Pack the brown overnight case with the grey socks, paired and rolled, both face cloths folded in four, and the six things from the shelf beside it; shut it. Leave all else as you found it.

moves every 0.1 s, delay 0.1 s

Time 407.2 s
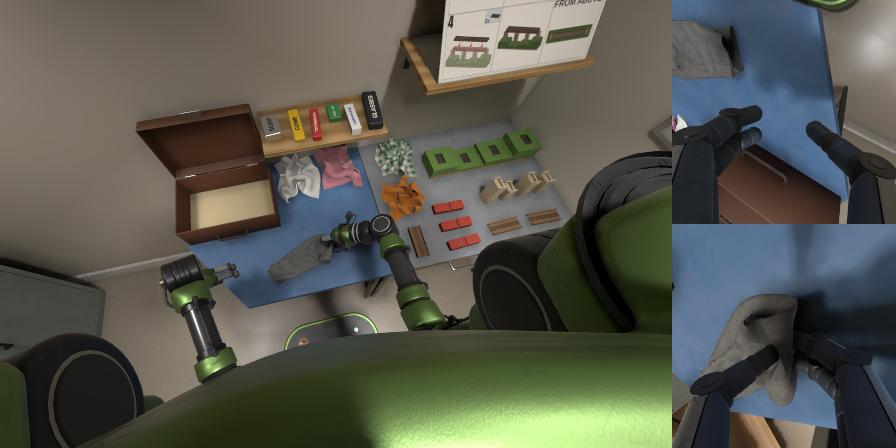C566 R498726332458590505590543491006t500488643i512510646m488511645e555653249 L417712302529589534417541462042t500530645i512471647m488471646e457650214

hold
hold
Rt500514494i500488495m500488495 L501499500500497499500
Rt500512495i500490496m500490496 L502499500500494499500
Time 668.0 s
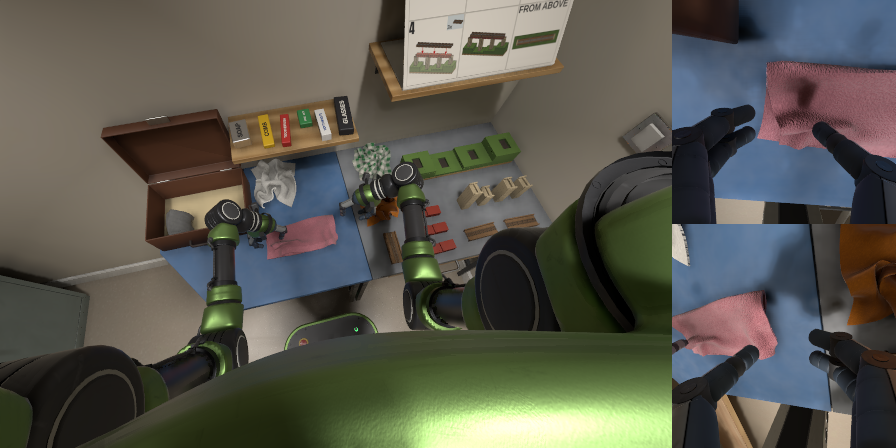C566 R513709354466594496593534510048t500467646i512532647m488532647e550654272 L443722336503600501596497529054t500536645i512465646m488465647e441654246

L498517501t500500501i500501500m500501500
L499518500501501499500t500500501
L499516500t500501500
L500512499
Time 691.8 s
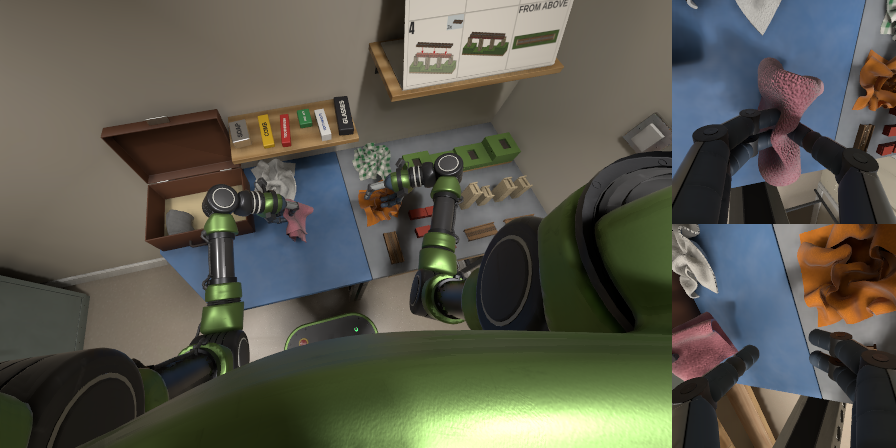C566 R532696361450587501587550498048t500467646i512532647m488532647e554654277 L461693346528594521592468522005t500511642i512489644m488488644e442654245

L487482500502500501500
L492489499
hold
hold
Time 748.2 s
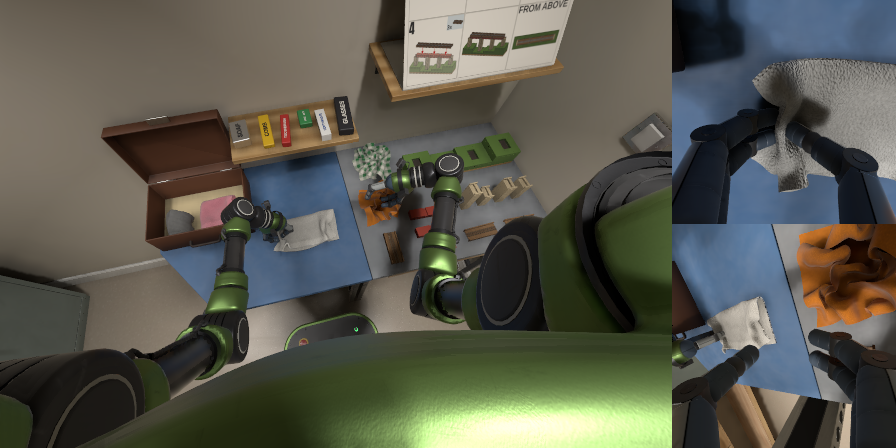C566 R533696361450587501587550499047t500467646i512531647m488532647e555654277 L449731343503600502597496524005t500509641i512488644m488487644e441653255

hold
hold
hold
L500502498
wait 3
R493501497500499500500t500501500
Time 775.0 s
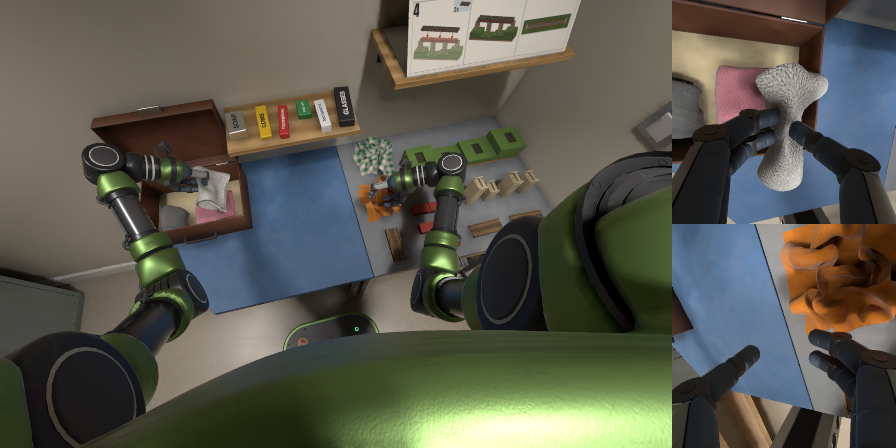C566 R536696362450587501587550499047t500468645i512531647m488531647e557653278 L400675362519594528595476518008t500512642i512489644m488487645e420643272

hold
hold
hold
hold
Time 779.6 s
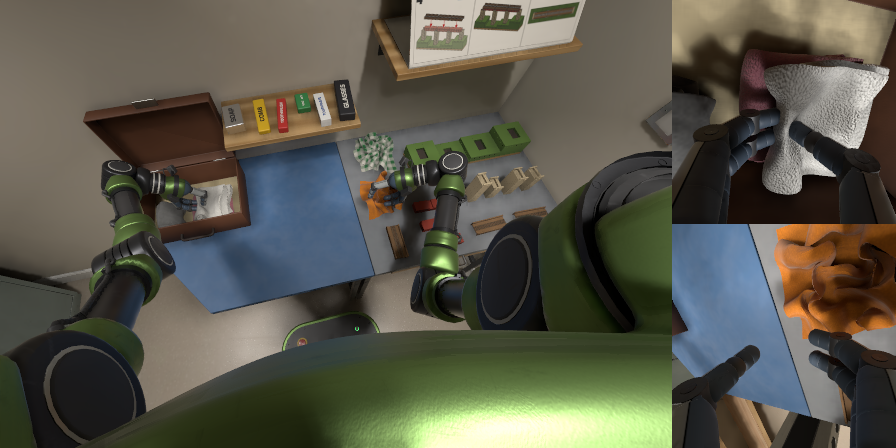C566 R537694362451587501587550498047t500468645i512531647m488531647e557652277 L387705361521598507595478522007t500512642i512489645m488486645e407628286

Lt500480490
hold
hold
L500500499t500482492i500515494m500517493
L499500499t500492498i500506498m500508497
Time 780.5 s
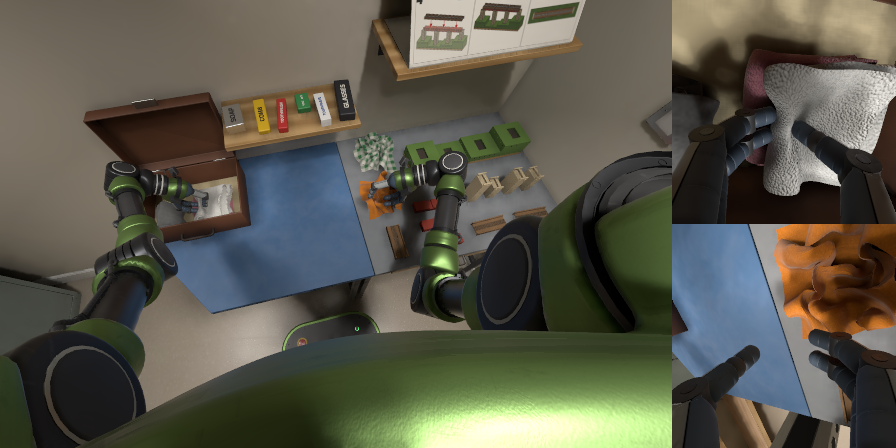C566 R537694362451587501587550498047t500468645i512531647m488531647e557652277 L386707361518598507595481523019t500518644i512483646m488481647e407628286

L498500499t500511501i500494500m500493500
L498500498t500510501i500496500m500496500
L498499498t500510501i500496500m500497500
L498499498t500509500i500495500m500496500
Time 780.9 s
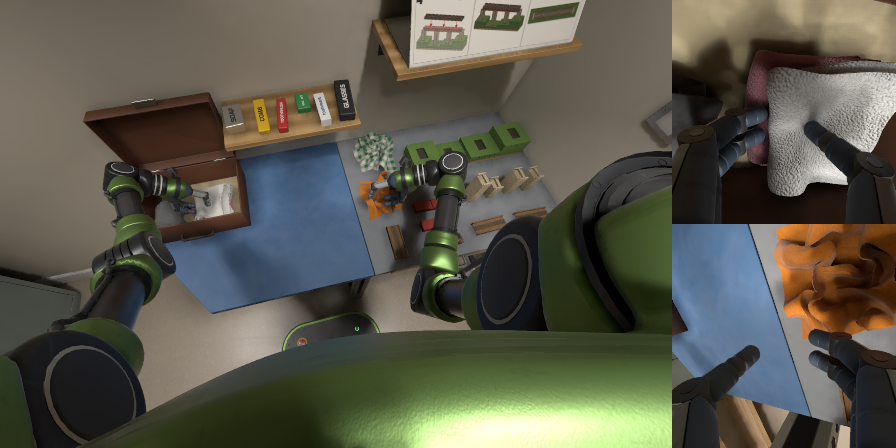C566 R537694362451587501587550498047t500468645i512531647m488531647e557652277 L385707361518598507595481523037t500529646i512475647m488474647e407628286

L498499498m500497500
L498500498
Lt500501500
Lt500499500
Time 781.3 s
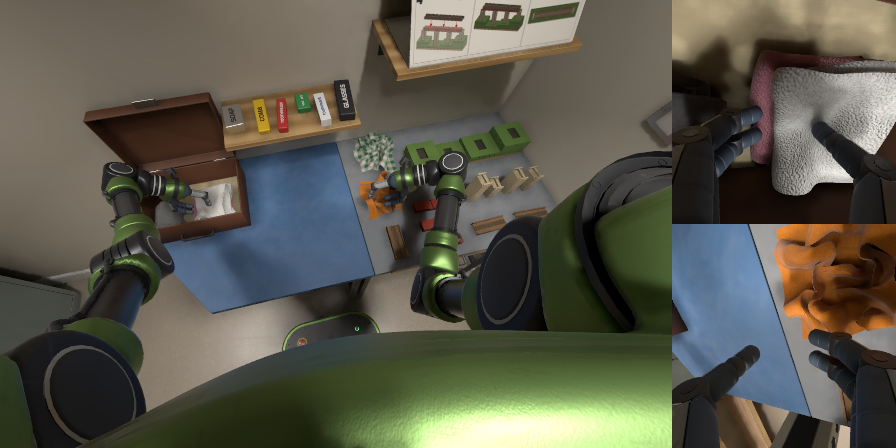C566 R537694362451587501587550498047t500468645i512531647m488531647e557652277 L384707361518598507595481523048t500536646i512471647m488471647e406627287

Lt500498500
Lt500497500
Lt500496500
Lt500496500
Lt500496500
Lt500496500
L500496499
L500490499500500501500
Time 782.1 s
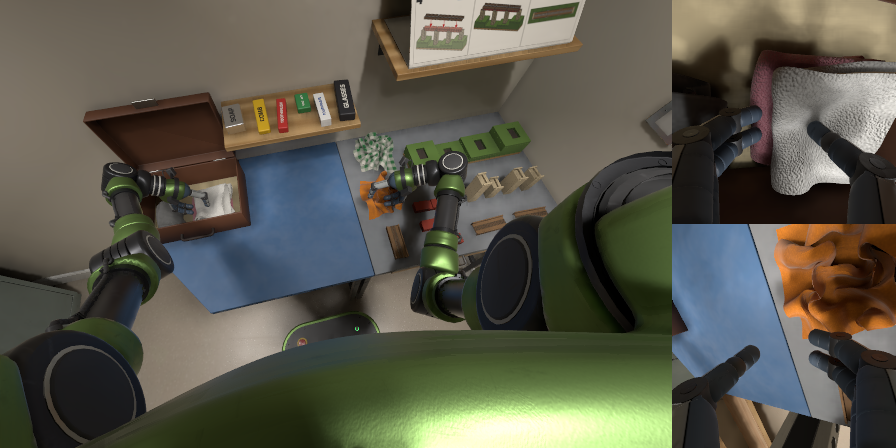C566 R537694362450587501587550498047t500468645i512531647m488531647e557652277 L384707361518598507595481523043t500531646i512471647m488471647e406627287

L501483499501500502500t500498499
L501475499502501504500
L502469499503500504500t500501500m500499500
L503465498506499505500
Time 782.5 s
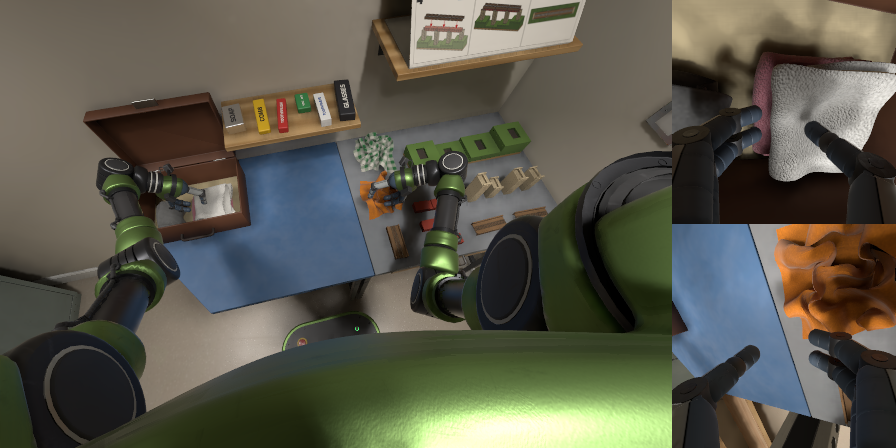C566 R537694361451587501587549498047t500468645i512531647m488531647e557652277 L384701361515599508596484522040t500528645i512471647m488471647e408630284

L505463497508498505500t500503501i500499500
L508462497509498505500t500502500m500499500
L509463497509498505500t500502500i500498500m500499500
L511465497508498505500i500499500
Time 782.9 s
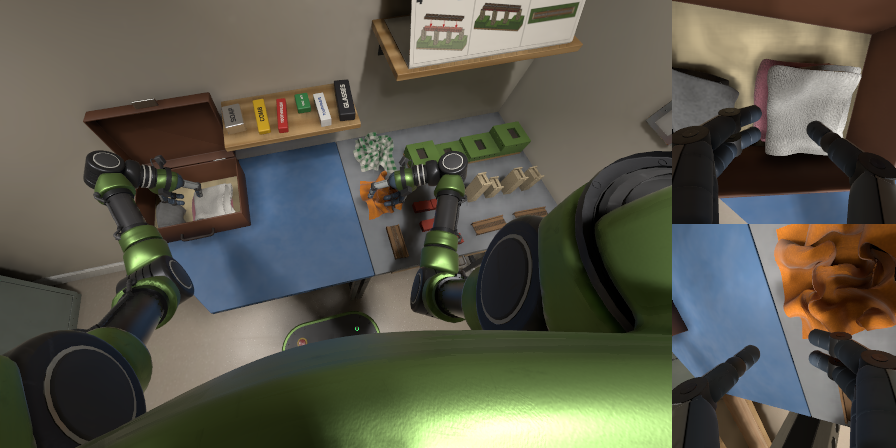C566 R537694361450587501587550498047t500468645i512531647m488531647e557652277 L385689360509598517596487523044t500531646i512470647m488470647e413637277

L511470497507498504500
L510475497506499503500
L507483497504499502500
hold
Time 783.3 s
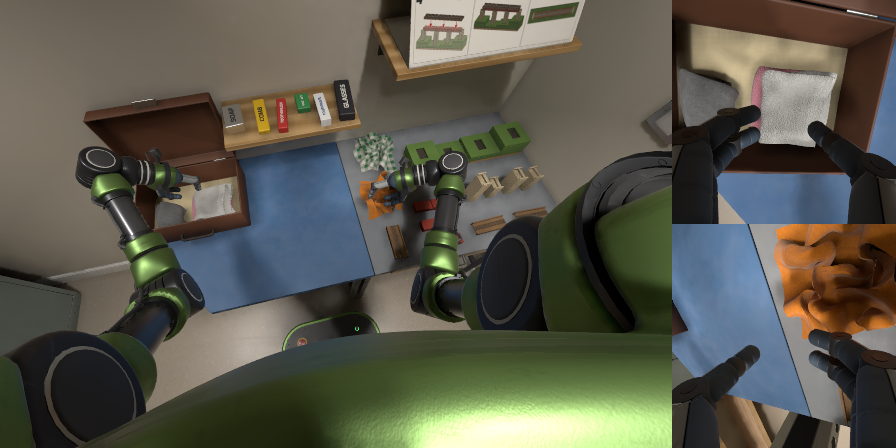C566 R537694362450587501587550498047t500468645i512531647m488531647e557652277 L389679360504597526597490524045t500532646i512470647m488470647e418641272

hold
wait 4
L499499500
hold
hold
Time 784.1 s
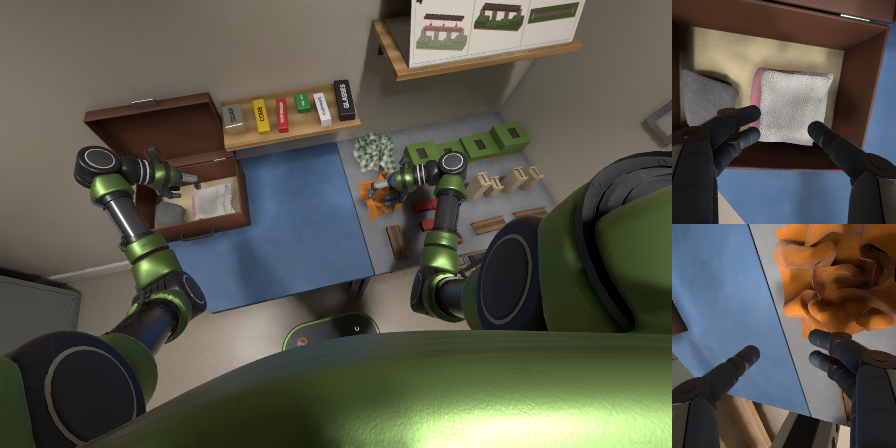C566 R537694362450587501587550498047t500468645i512531647m488531647e557652277 L389677360503596526596490524045t500532646i512470647m488470647e419642271

hold
hold
L503491498501500501500t500501500i500499500m500499500
L506481497502500502500t500502500i500497500m500497500
L510468496503499503500
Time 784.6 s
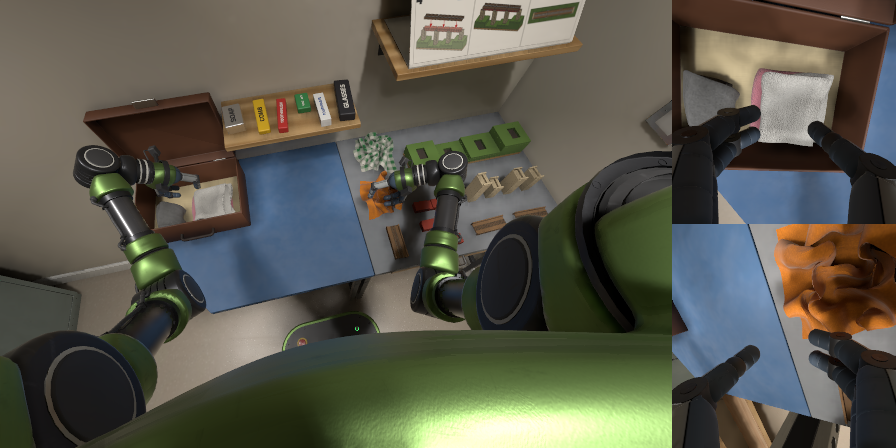C566 R537694362451587501587550498047t500468645i512531647m488531647e557652277 L389677360503596527596491524045t500532646i512470647m488470647e419642271

L514459496504499503500t500503500i500497500m500496500
L519454498505499504500
L522452500505499504500t500504500i500497500m500497500
L526452503505498504500
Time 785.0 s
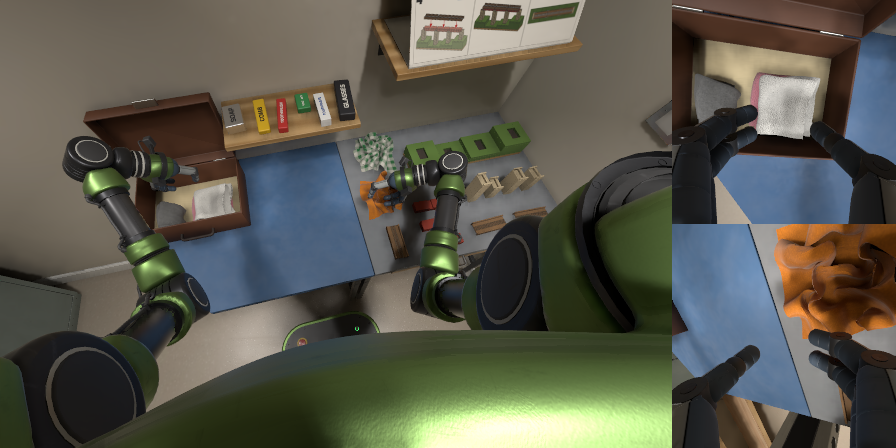C566 R537694362451587501587550498047t500468645i512531647m488531647e557652277 L393664359499595531597493525051t500535646i512467647m488466647e421643270

L528452506504498503500t500503500i500496500m500497500
L533452510504499502500
L537452514503499502500t500503500i500496500m500497500
L540456518503499502500
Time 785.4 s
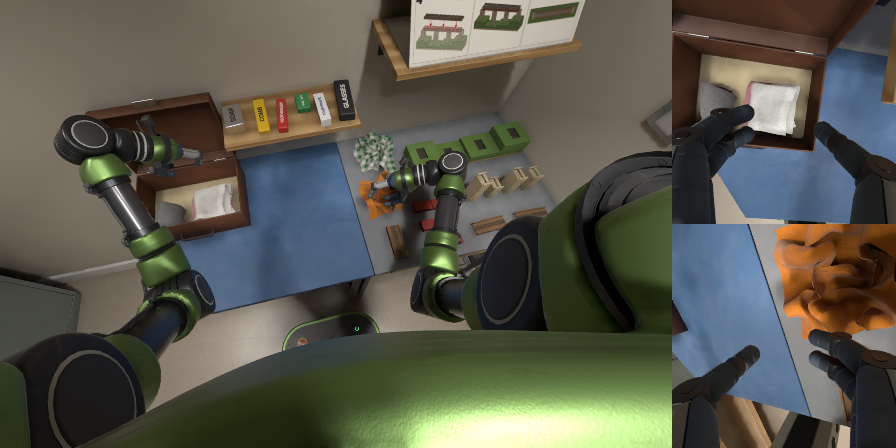C566 R537694362451587501587550498047t500468645i512531647m488531647e557652277 L402648361494593536596496527057t500538646i512463647m488464647e424643273

L541461521503499502500t500503500i500497500m500497500
L540472524503499502500
L537482526m500498500
L532492532502500501500t500501500
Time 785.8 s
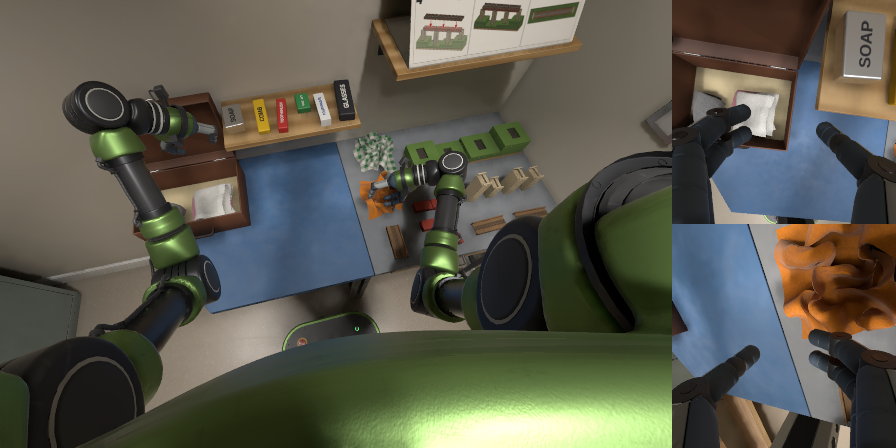C566 R537694362451587501587550498047t500468645i512531647m488531647e557652277 L416635369491592539596498528063t500541646i512460647m488461647e427640280

L528497538502500500500
L523502544502500500500
L519504546t500501500i500499500m500499500
L514505542502500500500
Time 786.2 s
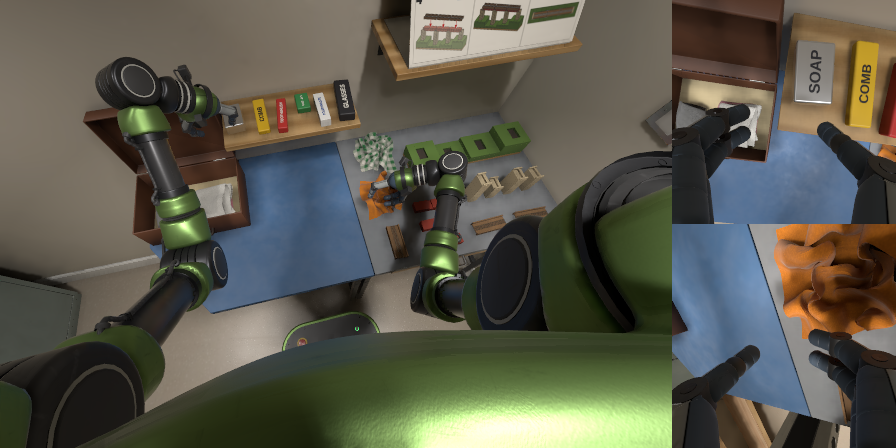C566 R536694362450587501587550498047t500468645i512531647m488531647e557652277 L426633381490591540596498528064t500541646i512460647m488460647e431636288

L509505534
L505503520
L502501509
hold
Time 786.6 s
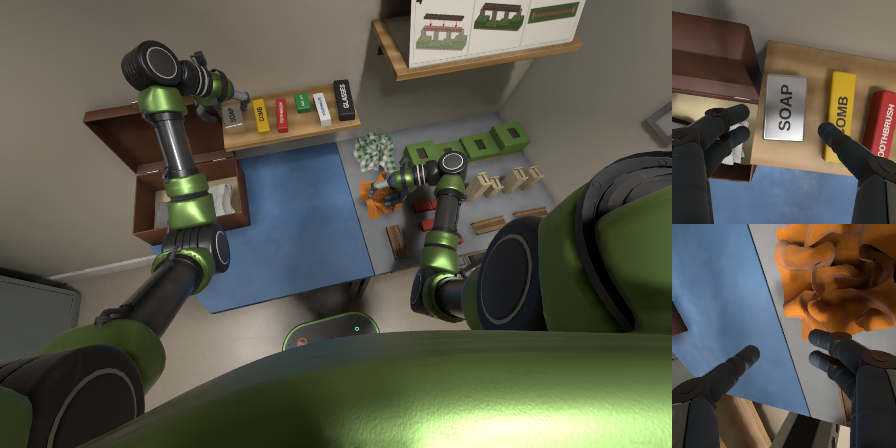C566 R535695360450587501587550498047t500468645i512531647m488531647e555653275 L429636393490591541596498528065t500542646i512459647m488460647e431632293

hold
hold
L499502500
L498505501
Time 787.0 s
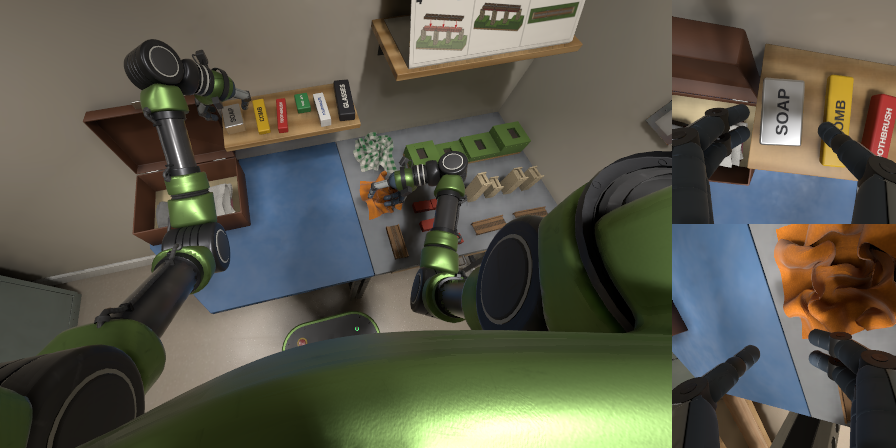C566 R537694361450587501587550498047t500468645i512531647m488531647e557652277 L430635395490590542596498528065t500542646i512459647m488460647e433630295

L497509503
L496512503
L496514504
L497516505500501500500t500499500i500501500m500501500
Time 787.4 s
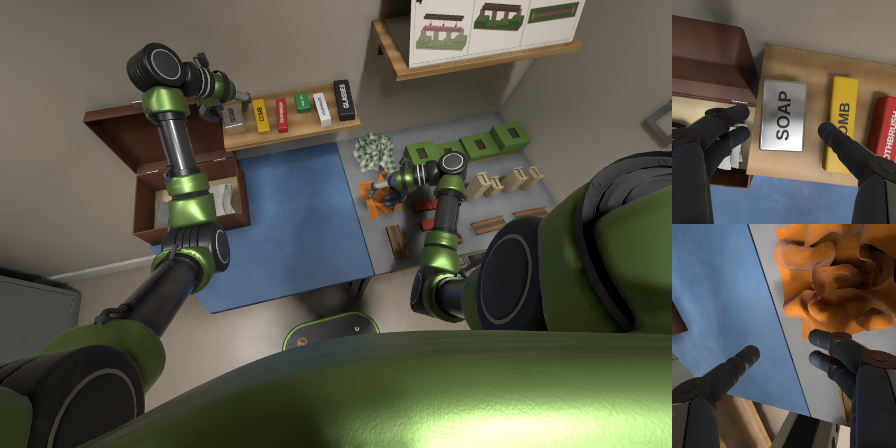C566 R537694361450587501587550498047t500468645i512531647m488531647e557652277 L429638396490590541596498528066t500542646i512459647m488460647e433631294

L498516504t500496500i500503500m500503500
L498515504t500499500i500501500m500501500
L499513502t500496500i500503500m500503500
L499510501t500501500i500501500m500499500
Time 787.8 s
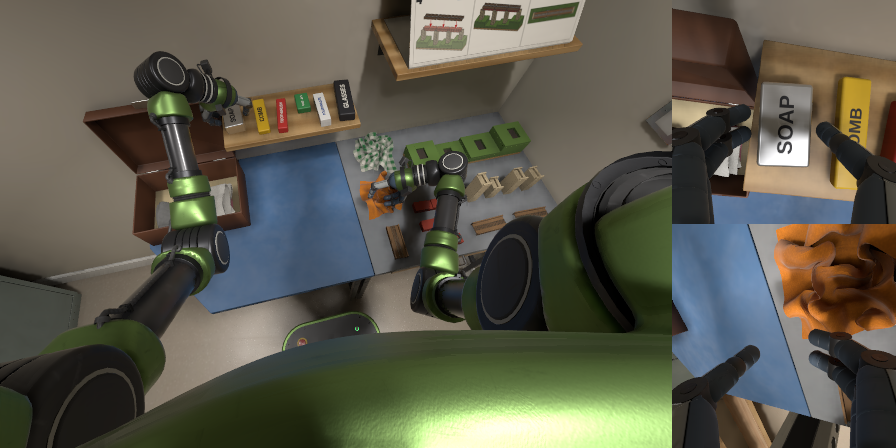C566 R537694361450587501587550498047t500468645i512531647m488531647e557652277 L428643398490591541596498527062t500540646i512461647m488461647e432631294

Li500501500m500499500
Lt500501500i500499500m500499500
L500500499
hold
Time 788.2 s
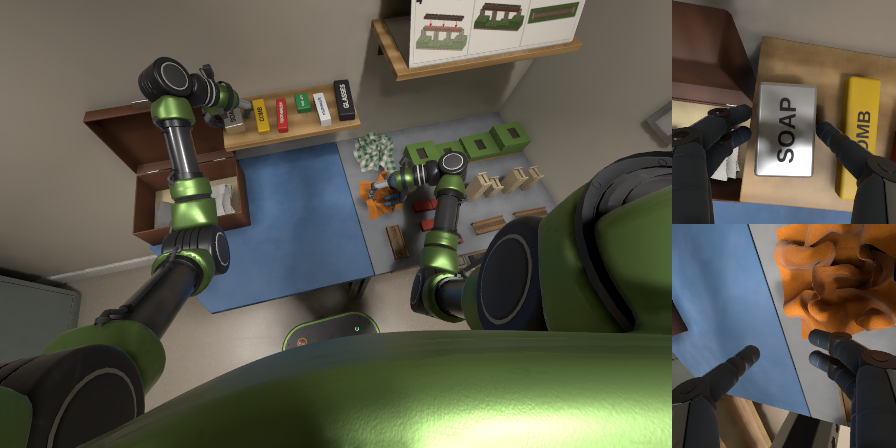C566 R537694361450587501587550498047t500468645i512531647m488531647e557652277 L428646399490591541596498527062t500540646i512461647m488461647e432631293

hold
Lt500492500i500509500m500508500
Lt500488500i500512500m500512500
Lt500488500i500512500m500512500
Lt500500499i500499500m500502500
L500499499500500500500t500497499i500503499m500504499
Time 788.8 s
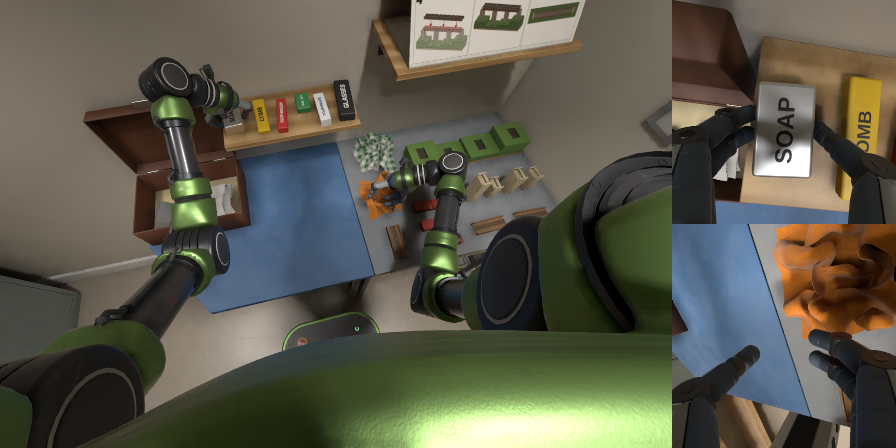C566 R537694361450587501587550498047t500468645i512531647m488531647e557652277 L428646399490591541596498528050t500533646i512467647m488465647e432631293

Lt500493498i500507498m500507498
Lt500492498
L501499499t500490498i500511498m500511498
hold
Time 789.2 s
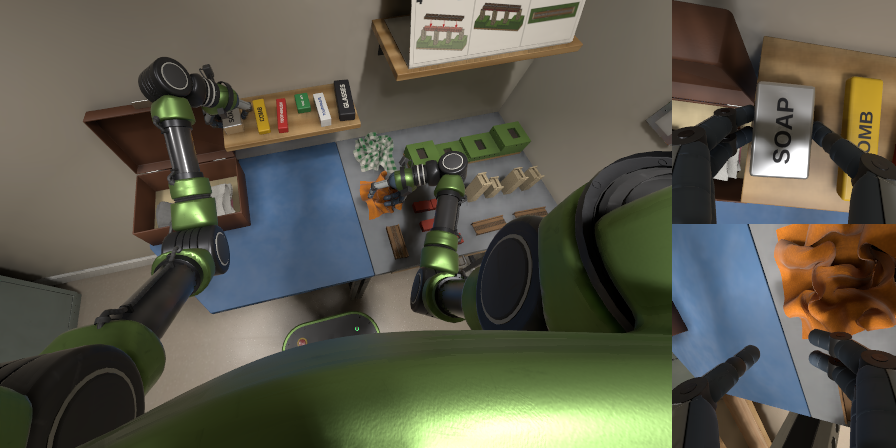C566 R537694361450587501587550498047t500468645i512531647m488531647e557652277 L428646399490591541596498528049t500531645i512467647m488465647e433631293

hold
L501490496m500511498
L500483493
L495481487
L488486480
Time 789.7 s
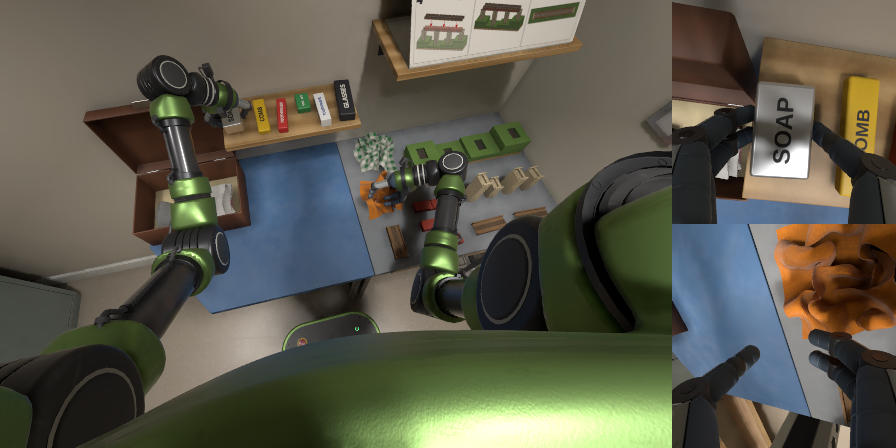C566 R537694361450587501587550498047t500468645i512531647m488531647e557652277 L428644398490591541596498527047t500532645i512467647m488467647e433631293

L477492473
L468495468500501500500
L459497467
L457500470
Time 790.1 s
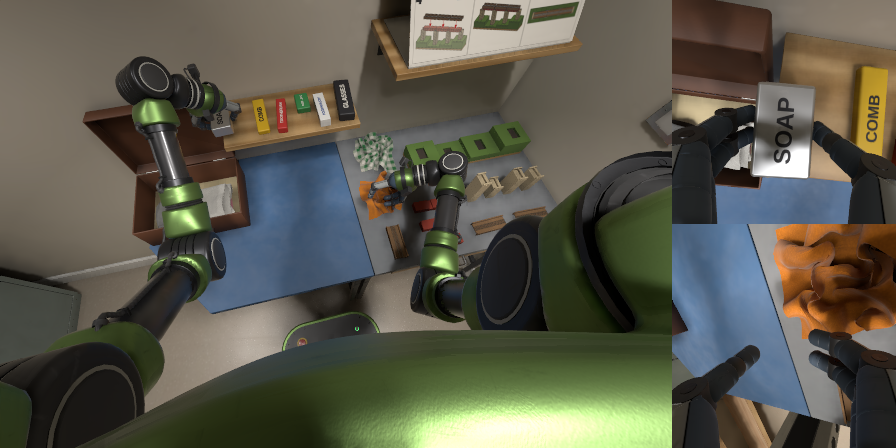C566 R535695360450587501587550498047t500468645i512531647m488531647e555653275 L420641389490590542596498527047t500532645i512467647m488467646e428635289

L458503476
L461508482
L462515485
L464522487
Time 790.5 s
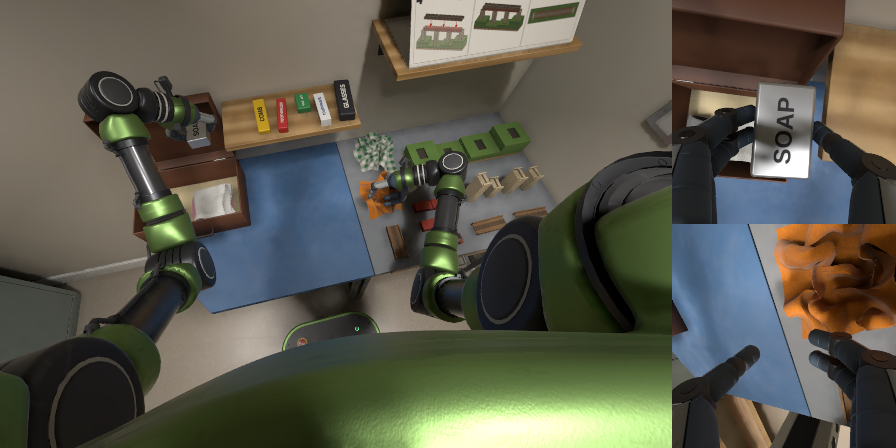C566 R537694362450587501587550498047t500468645i512531647m488531647e557652277 L408642382490590542596498527047t500532645i512467647m488467646e424636285

L465529488499500501500
L465535488
L466539488
L467542489
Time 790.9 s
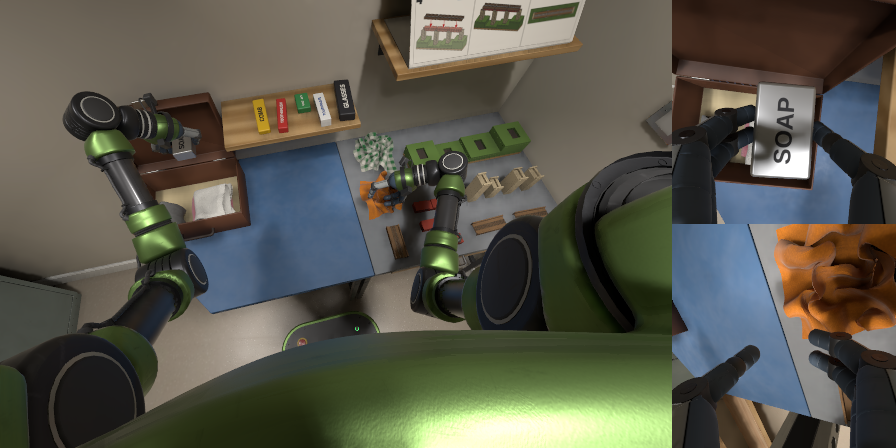C566 R537694362450587501587550498047t500468645i512531647m488531647e557652277 L395651378490591541596499526047t500532645i512467647m488467646e420637281

L468542490
L468541490
L468539491
L467537492
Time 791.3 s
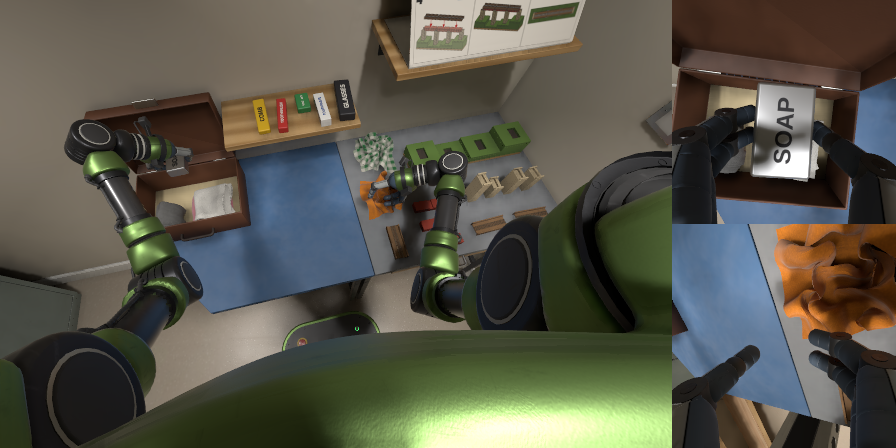C566 R537694362450587501587550498047t500468645i512531647m488531647e557652277 L384666375490591541596499526047t500532645i512467647m488467646e417639277

L466536494
L465535497
L467536499
L470537500
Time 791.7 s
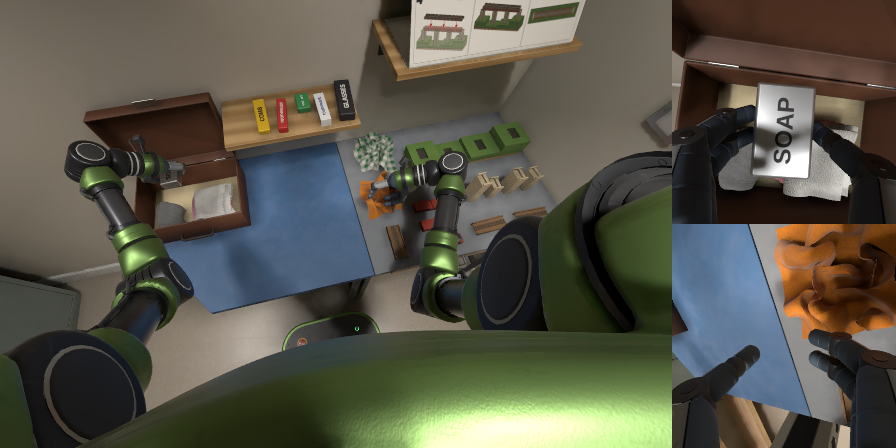C566 R537694362450587501587550498047t500468645i512531647m488531647e557652277 L372679373490591541596499526047t500532645i512467647m488467646e412637277

L478539501
L484540501
L491540501
L494539501
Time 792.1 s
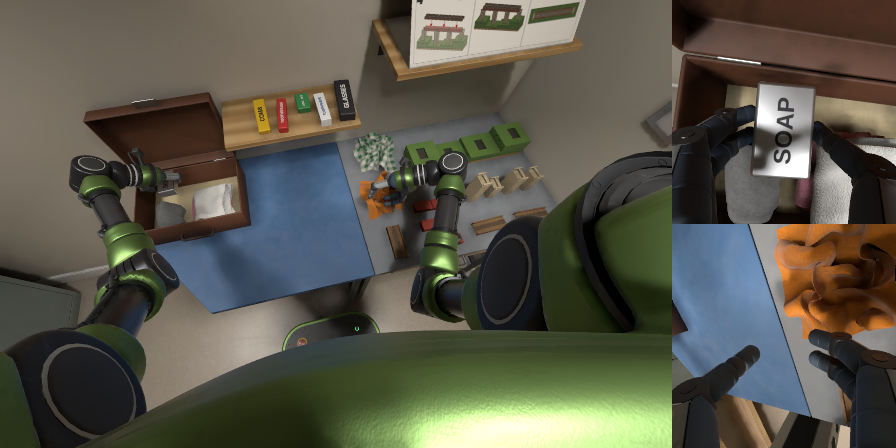C566 R537694362451587501587549498047t500468645i512531647m488531647e557652277 L363693374490591541596499527047t500532645i512467647m488467646e407632280

L498534500
L499526500
L500515499
L500506499
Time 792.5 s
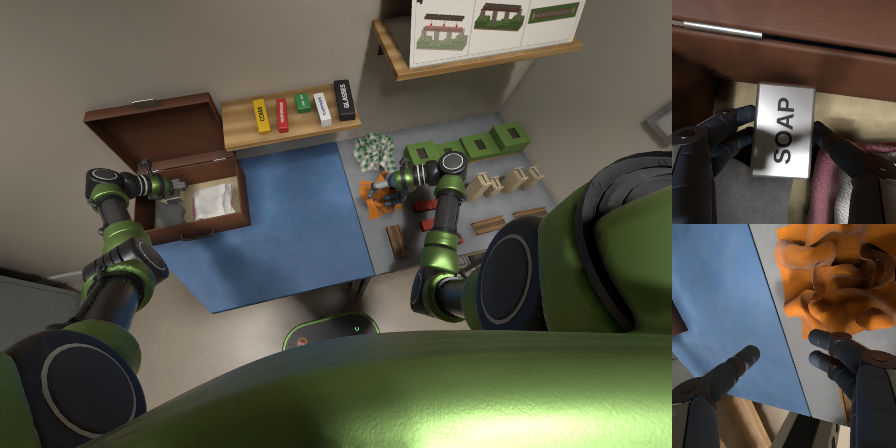C566 R537694361451587501587549498047t500468645i512531647m488531647e557652277 L362705374490591541596499527047t500532645i512467647m488467646e403628284

hold
hold
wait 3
L502498499
hold
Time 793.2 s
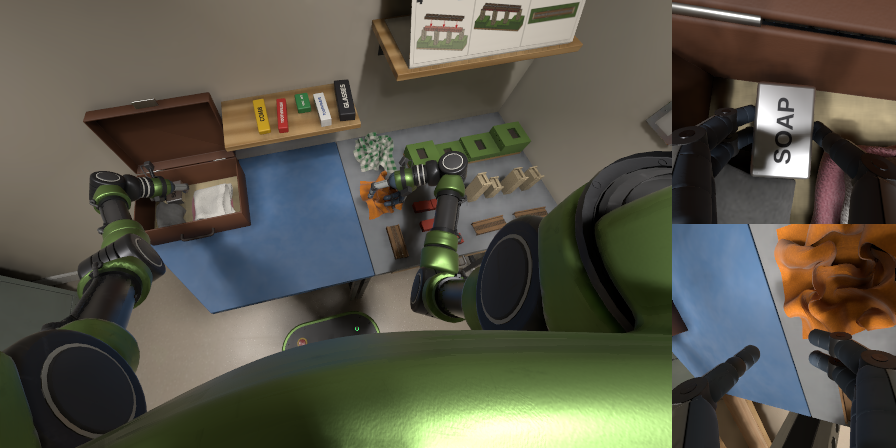C566 R537694361451587501587549498047t500468645i512531647m488531647e557652277 L361707374490591541596499527047t500532645i512467647m488467646e402627284

L502498499
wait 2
L501500499m500508498
L500502499
L500503499501500500500
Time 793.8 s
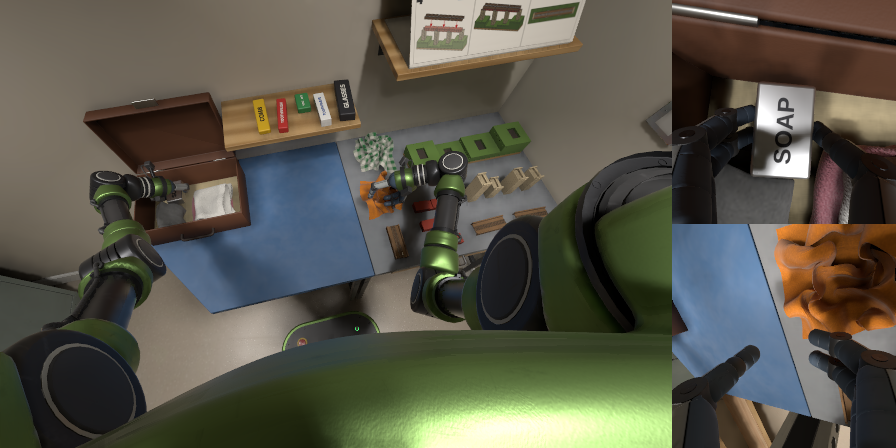C566 R537694361451587501587549498047t500468645i512531647m488531647e557652277 L362707374490591541596499527047t500532645i512467647m488467646e403627284

L500504499
L501505499
L501505499
L501505499
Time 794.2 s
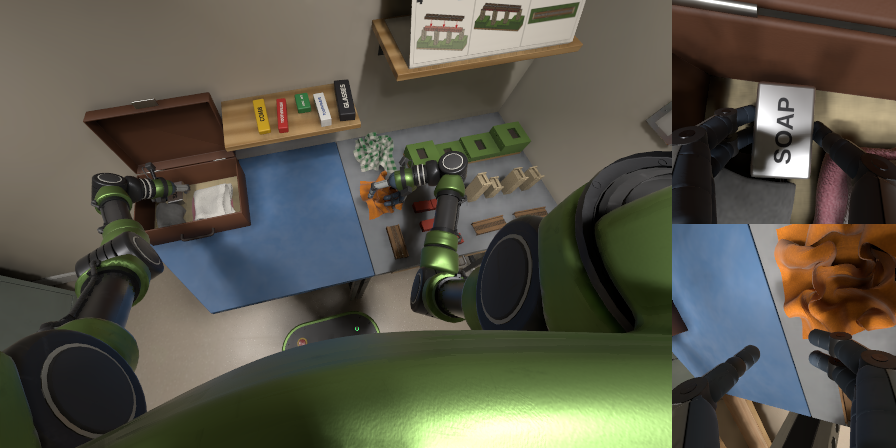C566 R537694361451587501587549498047t500468645i512531647m488531647e557652277 L361709374490590541596499527047t500532645i512468647m488467646e402625285

L501505498
L500505499t500489498i500510498m500509499
L500505499500500499500
L500503499
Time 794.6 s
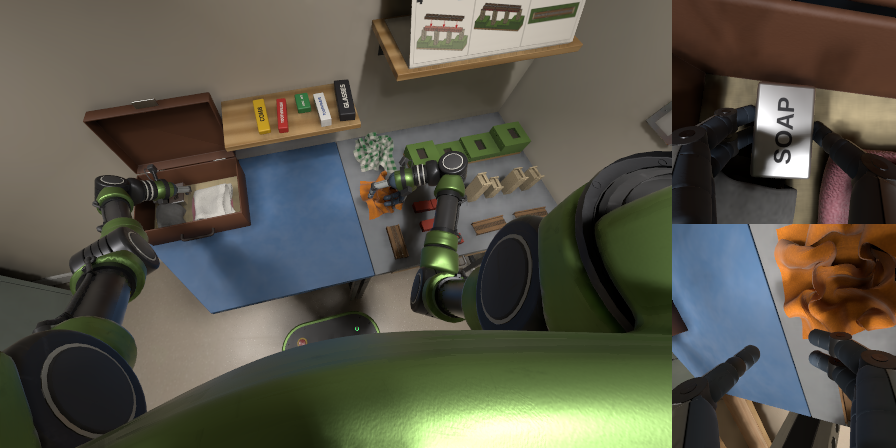C566 R537694361451587501587549498047t500468645i512531647m488531647e557652277 L361712374490590541596499527047t500532645i512468647m488467646e400623287

L501498498500500500500
hold
hold
hold
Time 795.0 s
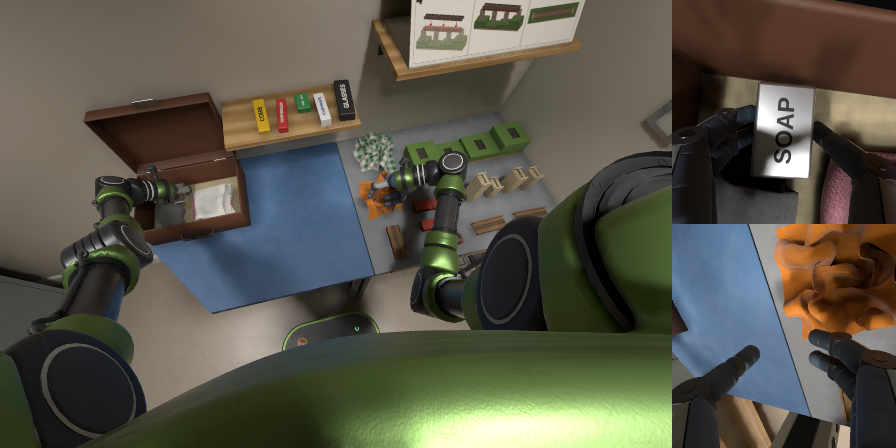C566 R537694362451587501587550498047t500468645i512531647m488531647e557652277 L361712375490591541596499527047t500532645i512468647m488468646e399621288

hold
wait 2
Lt500491498i500508499m500508499
Lt500497499i500503499m500503499
Lt500504500i500497500m500498500
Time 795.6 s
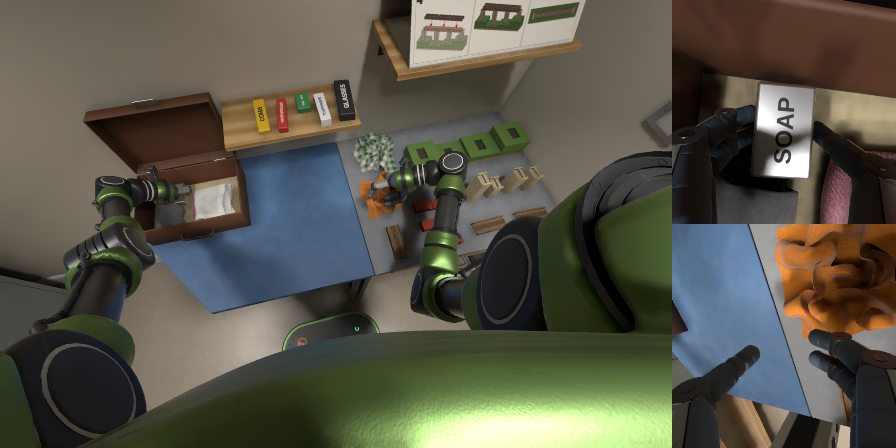C566 R537694361451587501587549498047t500468645i512531647m488531647e557652277 L361712375490591541596499527048t500532645i512468647m488467646e399622288

Lt500505500i500496500m500496500
Lt500505500i500496500m500496500
Lm500496500
Lt500501500i500499500m500498500
